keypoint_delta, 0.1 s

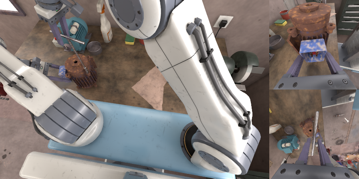R -265 349 381, -24 97 5, -42 -5 -91, 25. L -389 638 407, 79 60 10, 13 0 -99, 62. Camera 726, -1 90 44, 100 1 0

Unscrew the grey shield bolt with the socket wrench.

R494497498539505491538509492 L500499500498500508502500487
